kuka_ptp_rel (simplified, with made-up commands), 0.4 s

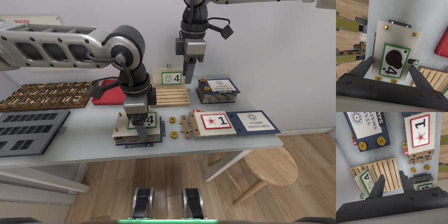R joints 118 19 -109 84 -62 85 -35, 471 -66 132, 0 0 -100, -100 -7 0, 40. L joints 101 32 -93 121 -81 88 3, 337 75 58, 0 0 -100, 100 7 0, 99. Torso joints 252. Base. Head 0 49. Camera 118 0 343, 66 0 -75, 0 -100 0

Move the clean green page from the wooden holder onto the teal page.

L: PTP_REL {A1 2.45, A2 -0.01, A3 2.72, A4 -1.00, A5 3.81, A6 2.59, A7 -0.53}
L: GRIP(95.7)
